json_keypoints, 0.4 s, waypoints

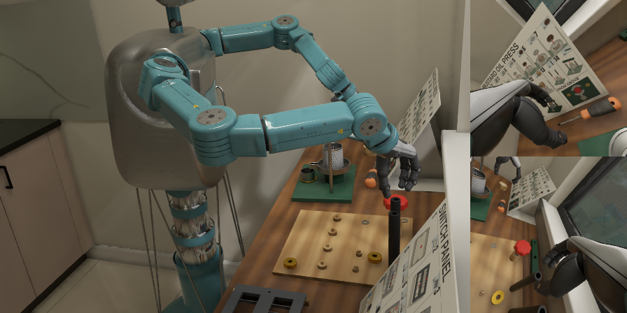R 573 -394 194, 0 0 -100, 80 60 0, 38, tips 15 20 124, 24 73 125, 7 74 125. L 582 87 142, -2 10 -100, -100 -9 1, 66, tips 16 -6 124, 24 -87 125, 7 -87 125. Base. Camera 380 -1303 680, -14 91 -39, 99 10 -12
{"right": {"points": [573.0, -394.3, 314.3, 550.0, -411.2, 194.2, 596.3, -376.4, 194.4], "thumb": [15.2, 20.5, 124.3], "index": [23.8, 73.2, 125.3], "middle": [6.6, 73.6, 125.0]}, "left": {"points": [584.5, 75.7, 261.0, 539.4, 83.4, 142.0, 625.5, 91.2, 141.3], "thumb": [15.6, -6.0, 124.3], "index": [24.2, -87.4, 125.4], "middle": [6.5, -87.5, 125.3]}, "base": [0.0, 0.0, 0.000]}

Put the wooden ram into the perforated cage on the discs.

{"right": {"points": [573.0, -394.0, 314.4, 549.7, -411.1, 194.3, 596.4, -376.0, 194.5], "thumb": [15.3, 20.1, 124.4], "index": [23.8, 73.4, 125.3], "middle": [6.6, 73.8, 125.1]}, "left": {"points": [619.6, 232.7, 181.8, 576.5, 228.9, 61.9, 662.4, 236.6, 61.8], "thumb": [15.7, -5.7, 124.3], "index": [24.2, -87.6, 125.4], "middle": [6.5, -87.7, 125.4]}, "base": [-0.2, -0.2, 0.000]}
